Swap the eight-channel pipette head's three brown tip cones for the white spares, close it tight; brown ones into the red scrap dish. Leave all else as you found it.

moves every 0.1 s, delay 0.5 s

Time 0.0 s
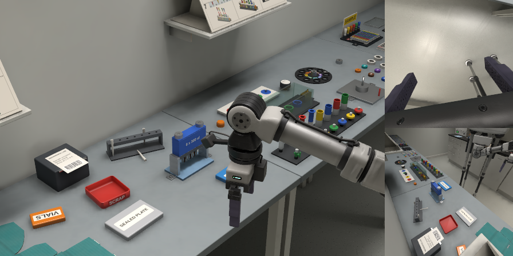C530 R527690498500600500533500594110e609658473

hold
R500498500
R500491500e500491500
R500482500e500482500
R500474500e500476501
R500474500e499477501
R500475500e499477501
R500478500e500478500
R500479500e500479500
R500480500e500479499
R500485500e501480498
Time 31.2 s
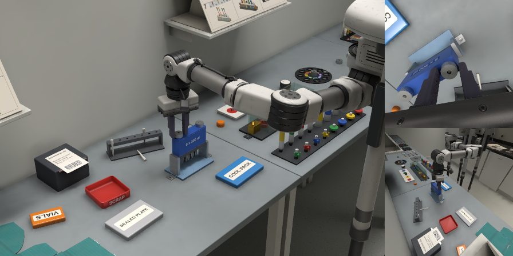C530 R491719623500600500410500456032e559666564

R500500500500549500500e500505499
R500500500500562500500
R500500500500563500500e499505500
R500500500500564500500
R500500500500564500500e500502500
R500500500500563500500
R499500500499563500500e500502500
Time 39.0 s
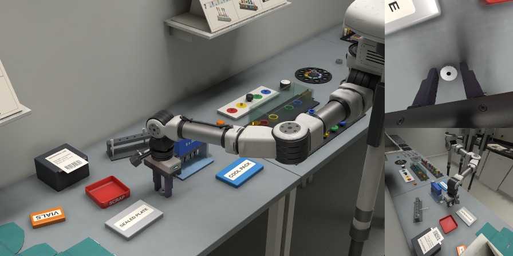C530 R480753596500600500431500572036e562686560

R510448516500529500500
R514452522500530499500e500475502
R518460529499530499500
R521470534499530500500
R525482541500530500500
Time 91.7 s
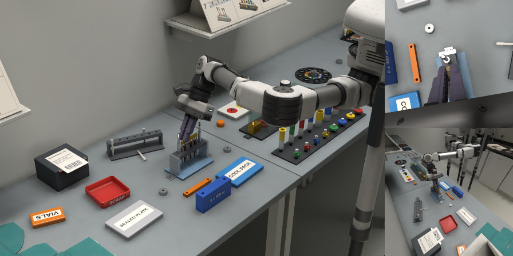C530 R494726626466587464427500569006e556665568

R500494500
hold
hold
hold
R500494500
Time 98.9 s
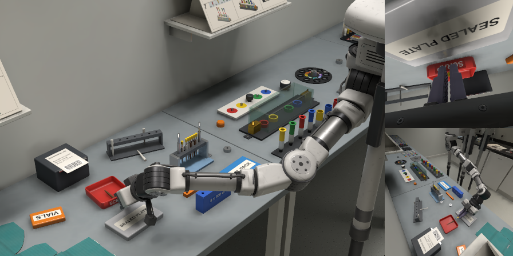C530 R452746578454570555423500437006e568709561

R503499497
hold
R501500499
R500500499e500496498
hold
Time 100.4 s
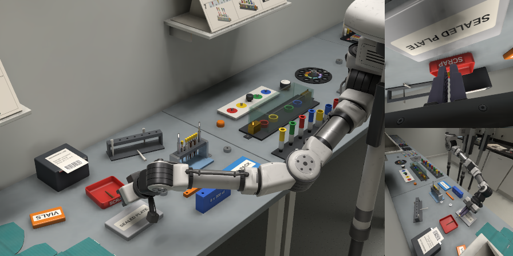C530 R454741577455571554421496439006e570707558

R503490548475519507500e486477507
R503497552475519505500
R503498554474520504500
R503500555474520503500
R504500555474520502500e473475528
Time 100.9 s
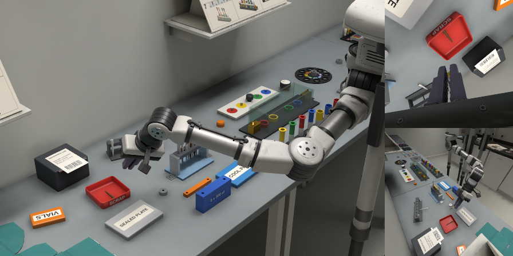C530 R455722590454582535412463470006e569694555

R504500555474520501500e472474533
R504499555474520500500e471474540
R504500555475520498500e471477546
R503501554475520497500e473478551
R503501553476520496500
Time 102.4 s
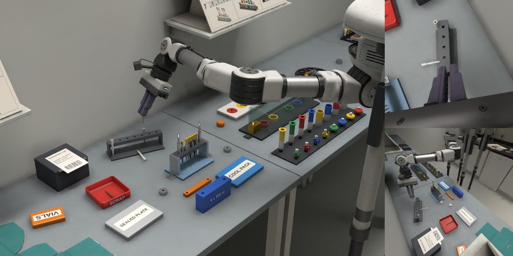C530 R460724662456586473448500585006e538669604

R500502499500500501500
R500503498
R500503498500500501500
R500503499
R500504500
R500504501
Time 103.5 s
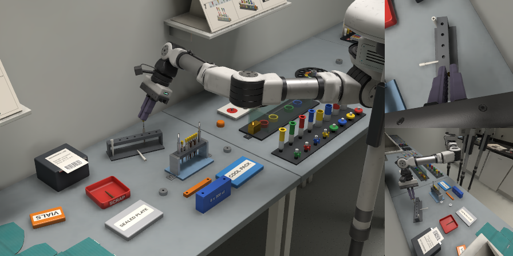C530 R460727662455585473448499585006e538671603

R500503500
R500504500
hold
hold
hold
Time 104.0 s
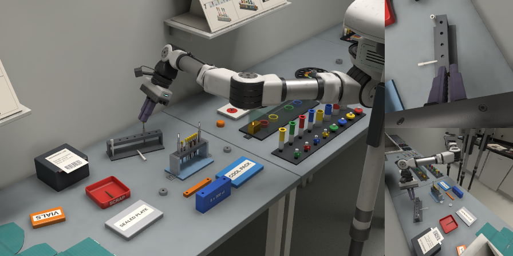C530 R460729662455585473448499585006e538672603

R500505500
R500507500
R501510500
R500511500
R500510499
hold
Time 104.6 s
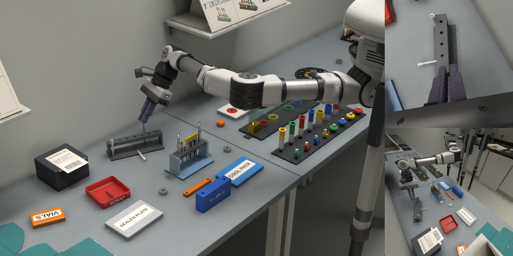C530 R460729662455585473448499585006e538672603

hold
hold
R500501500
R500496500
R500485500
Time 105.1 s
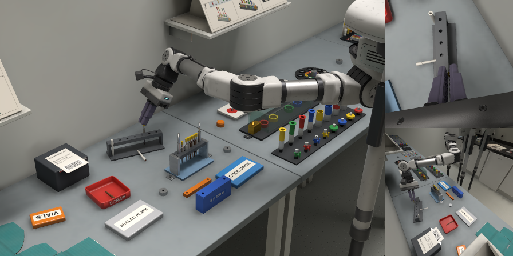C530 R460732662454585473448499585006e538674603

R500472500e501485500
R501462499e502480499
R502457498500499500500e503476499
R506457494500497500500e504476497
R510458489500495500500
R518466479500493500500
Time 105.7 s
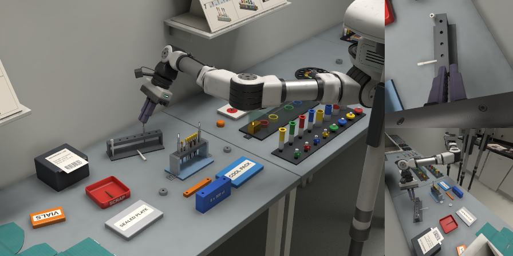C530 R460728662455585473448499585006e538673603

R525473471500491500500
R531482466500490499500e514487468
R533487463500490499500e516488466
R534493463500490499500e517491466
R532497465500491500500e518495467
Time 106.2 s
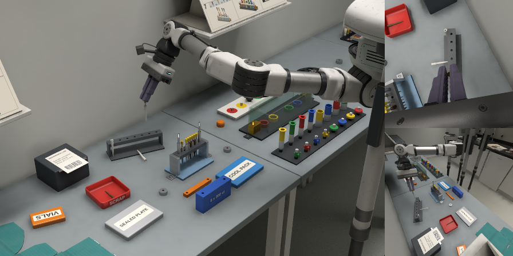C530 R463707659456585471444499583006e540662602

R528504470499493500500
R523510476
R516512484500498499500e510500483
R510510490e508495490
R505506496
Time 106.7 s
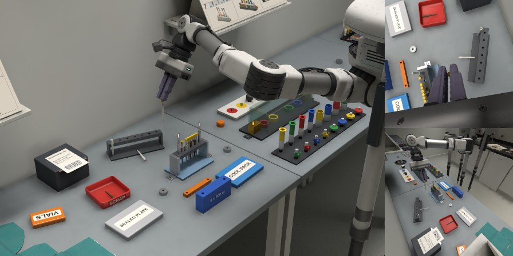C530 R479699641462585465431499572006e547655586

hold
hold
hold
R502503498
R504508495
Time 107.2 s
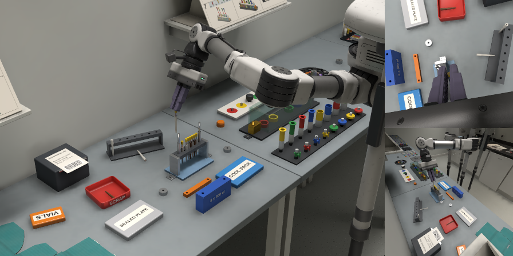C530 R488703631464585463427499569006e553655575

R507514492499500500500
R509518492
R507520493
R504520496e502507494
R502517498
R501513499
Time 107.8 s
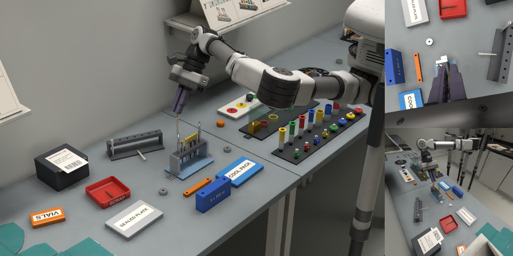C530 R489705631464585463427499569006e554655573

R500508500
R500507500
hold
hold
R500503500
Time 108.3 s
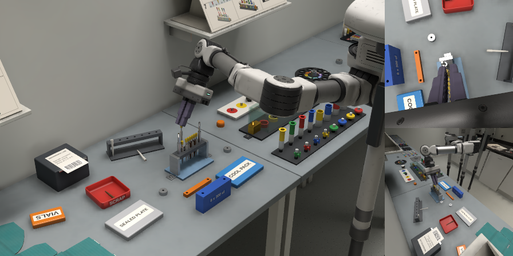C530 R492714628464585462427500569006e555659570

R500500499
R502498497
R504497496
R504498496
R503501497
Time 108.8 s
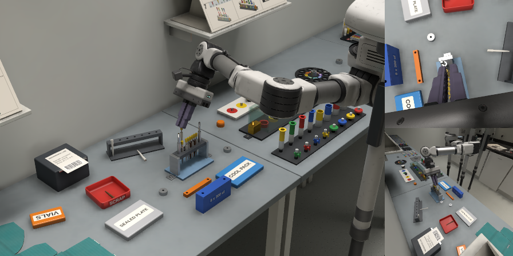C530 R492715628463585462427499569006e555660570

R502504498
R501505499
hold
hold
hold
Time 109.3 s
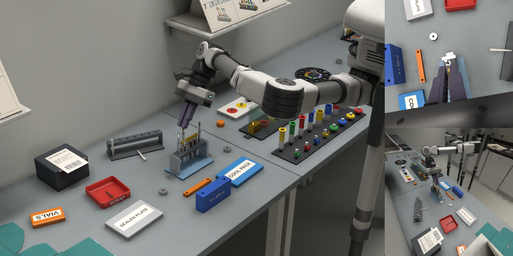C530 R493714626464585462427500569006e556660569

R500500501
R499500502
R498501502
R498503502
R499505501
R500506500
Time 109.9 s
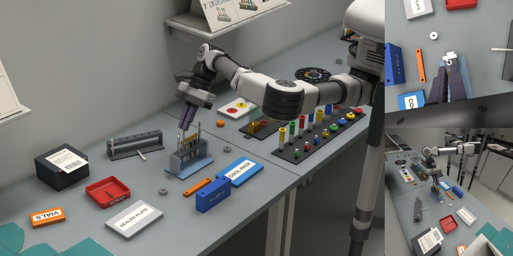C530 R494716626464585462427500569006e556661568

R501506499e501499499
R502506498
R502505498
R501505499
R500505500
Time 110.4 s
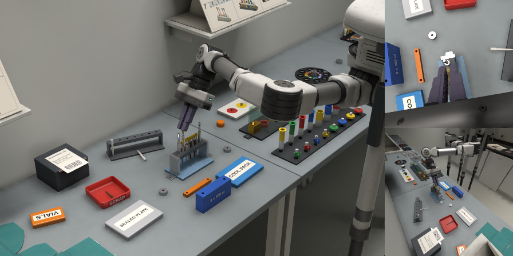C530 R493717627464585462427500569006e556661569

R500506500
R500506500
R500506500
R500506500
R500506500
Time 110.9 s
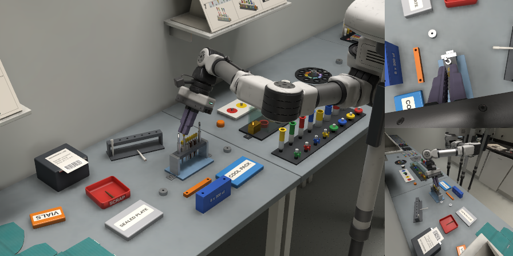C530 R494720626464585462427500569006e556662568

R500506500
R500506500
R500506500
R500505500
R501503500
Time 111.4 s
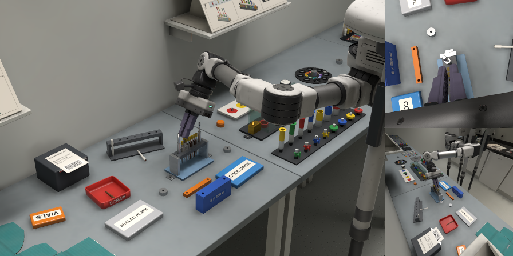C530 R494723626464585462427500569006e556664568

hold
R500501500
hold
hold
R500500500
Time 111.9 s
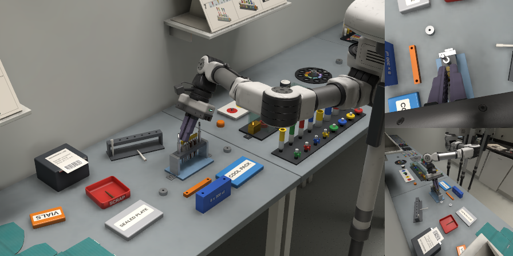C530 R494726626464585462427500569006e555665568

hold
hold
hold
hold
hold
R500500500500500500510
R500500500500500500508
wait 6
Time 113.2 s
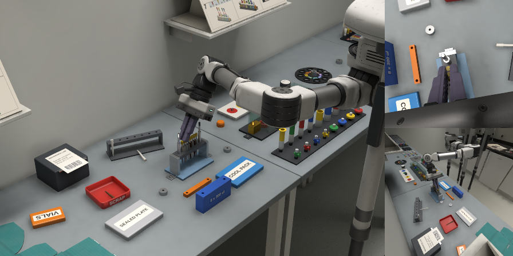C530 R494726626464585462427500569008e555665568

R500498500
R501497501
R503495503
R506496506501500499500
R508497509
R509499510501500499500
R508500509501500499500
R506500506
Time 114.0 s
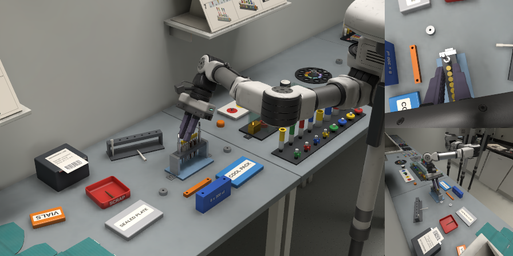C530 R494725626464585462427500569014e555665568

hold
hold
hold
R500502500
R500504500
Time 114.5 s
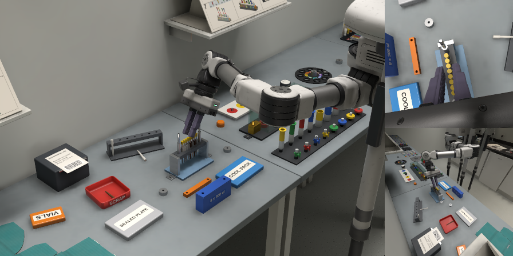C530 R498724631465586463427500569014e554665569

R500505500
R500505500
hold
hold
hold
R500500500500500500486
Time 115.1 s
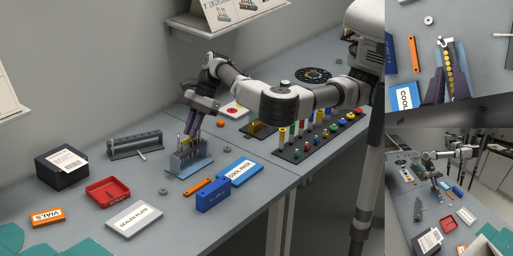C530 R499725631465586463427500569014e554666570

hold
hold
hold
hold
hold
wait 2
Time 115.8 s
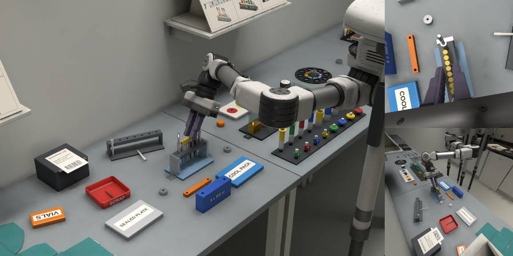C530 R499726631465586463427500569007e554667570

R500497500
R500492500
R500487500e501491501
R500484500e502489500
R500485500e502492499
R500489500e501495500
Re500496501
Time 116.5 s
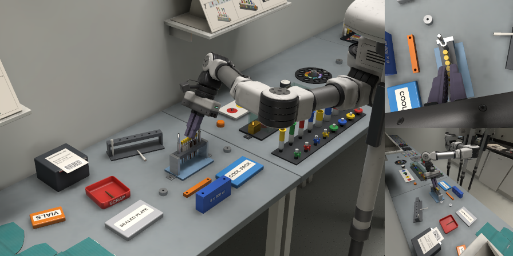C530 R499726631465586463427500569006e554667570

R500498500
hold
hold
R500493500e502488501
R499484500e505475502
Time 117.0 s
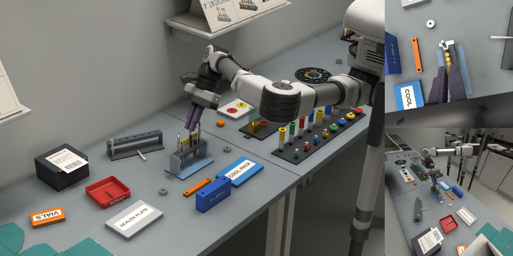C530 R499719631465586464427500569006e555663570

R497472500e505473504
R493464500e504479504
R482462498503498500500e503485503
R471466494506496502500e501491503
R461477487512492505500e503502495
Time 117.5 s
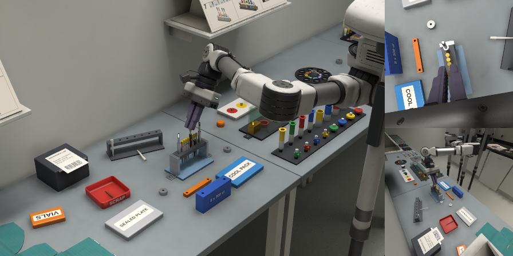C530 R499718631465586463427500569006e555661570

R457488479518487507500e506514486
R457499468524482508500e510526477
R461507461528480508500e513541471
R466514455530478508500e517547469
R471519452531478506500e519547472
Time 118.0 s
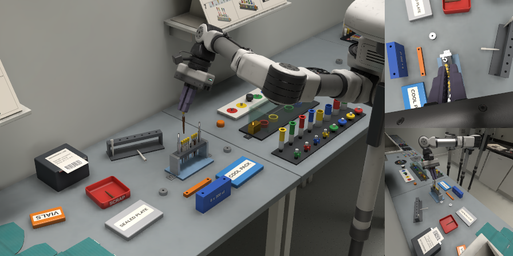C530 R492701630466588466426497567006e557651572

R474520451531478503500e520544477
R475521451531479502500e515540484
R475522452530479500500e511538491
R476525454530479498500e507536497
R479532460531480496500e503536502
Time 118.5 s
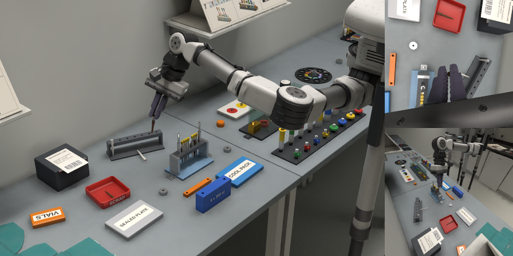C530 R472701614461592493412465533006e562665561

R482540465531481495500e501537506
R485545472530482493500e498534510
R487547476528484492500e494528514
R490545483522488494500
R494539489514492496500
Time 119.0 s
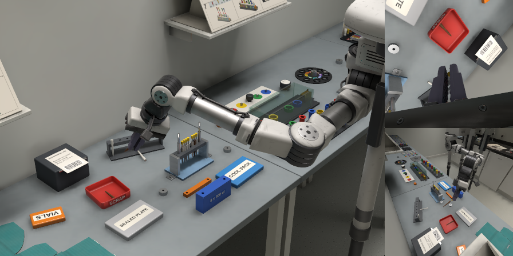C530 R458712590457586527410462477006e568686554

R497528495507496498500
R499518498
R499508500
R500503500
hold
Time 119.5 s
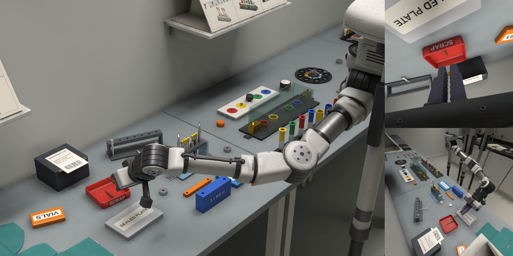C530 R451734575454571554420495440006e566701559

hold
hold
R498501503
R495502506
R491504510499500499500
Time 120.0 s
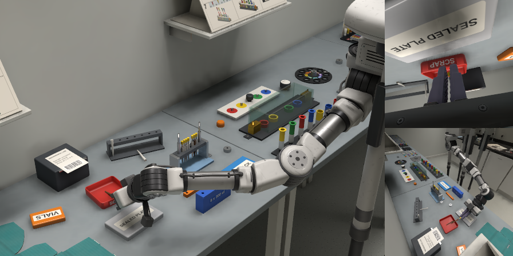C530 R450743574454568556423500437006e565705562

R490506511
R491507510
R494507506
R497505503499500500500
R500504500
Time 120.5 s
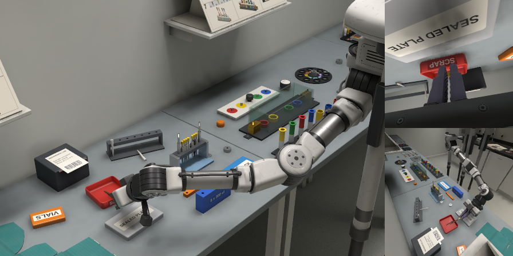C530 R449743576454568556423500437006e564705563

R501503499
R501501499
R501500498
R502499498
R502499498
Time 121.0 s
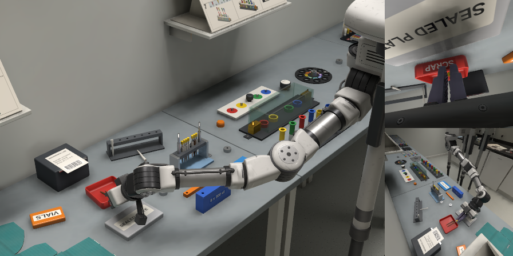C530 R446746579454570555422499437006e561705567

hold
R501500499
R501500499
R501500498
hold
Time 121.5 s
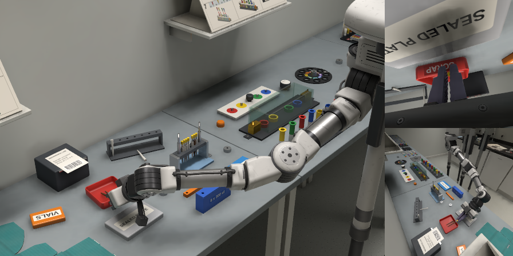C530 R446747579454570555423499437006e561705566

R501499499
R501499499
R501500498
R501500499
R501499499
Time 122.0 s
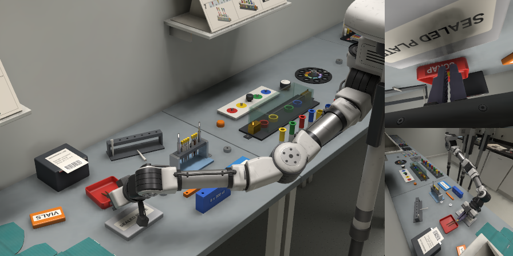C530 R447747578454570555423499437006e562706566

R501499499
R501499498
hold
R501500499
R501500499
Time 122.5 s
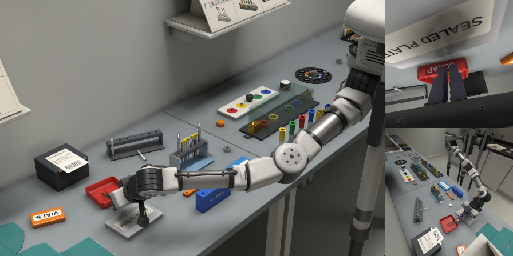C530 R447746577454570555423499437006e562706565

R502500499
R501500498
R501500498
R501499498
R502499498
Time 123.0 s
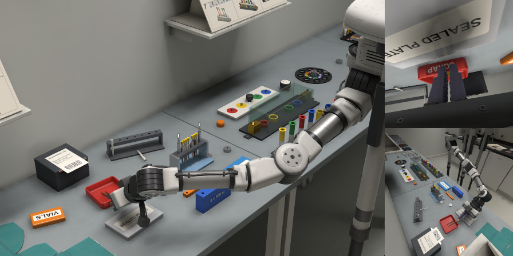C530 R448746577454570555423499437006e563706565

R502499498
R502500498
R502499498
R502499497
R502499497
